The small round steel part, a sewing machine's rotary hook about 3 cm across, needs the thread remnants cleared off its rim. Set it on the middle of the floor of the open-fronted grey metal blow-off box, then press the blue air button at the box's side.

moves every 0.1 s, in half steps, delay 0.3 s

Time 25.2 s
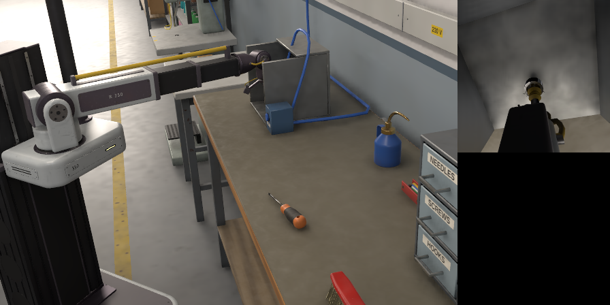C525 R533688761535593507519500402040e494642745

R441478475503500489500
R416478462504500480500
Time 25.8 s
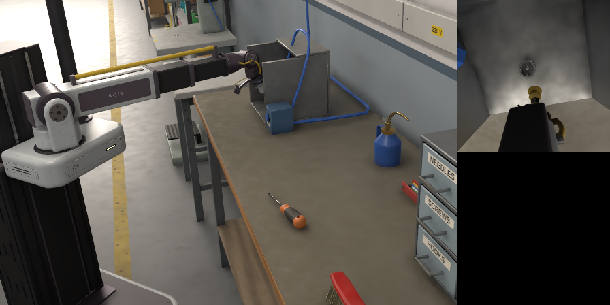C525 R522684757542591508519500402040e481640740

R465506400508500461500
R497508394507500464500
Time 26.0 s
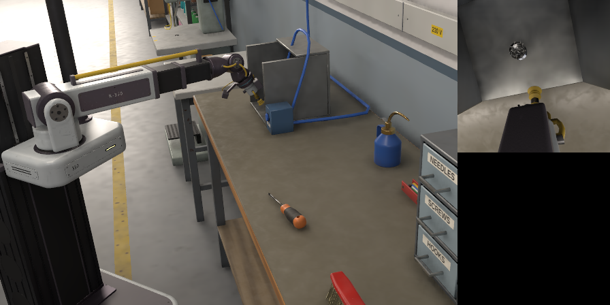C525 R513683751551585510519500402040e466641733

R517510396505500469500
R525508410505500475500
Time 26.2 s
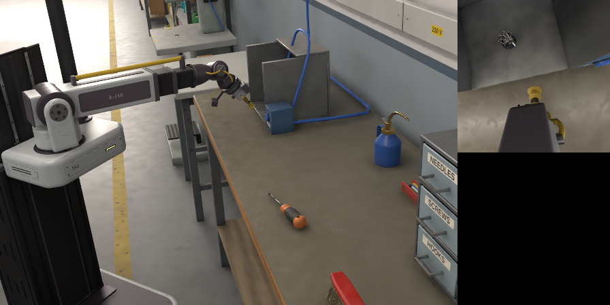C525 R504683740565575513519500402040e450646719

R526506426503500482500
R523506446501500489500
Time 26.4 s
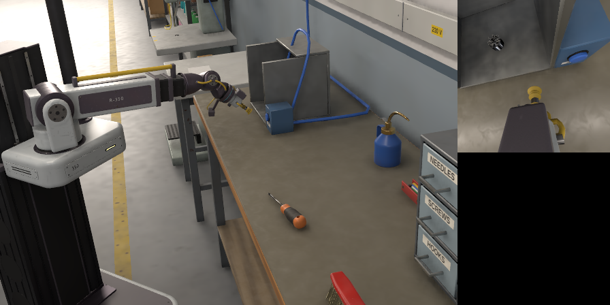C525 R504683732572568514519500402040e447648714

R516504465
R511502482
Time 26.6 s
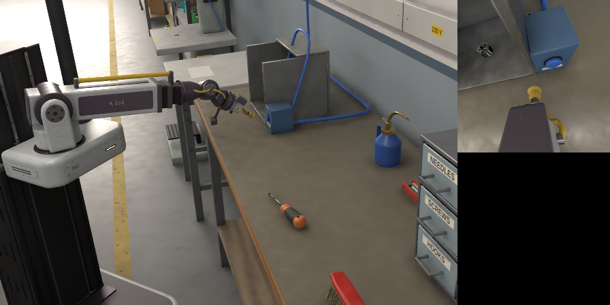C525 R506684723577561515519500402040e446651706

R506500492
hold
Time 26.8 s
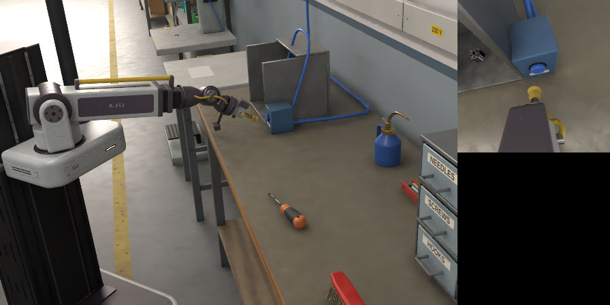C525 R509685716580558516519500402040e448653700

hold
hold
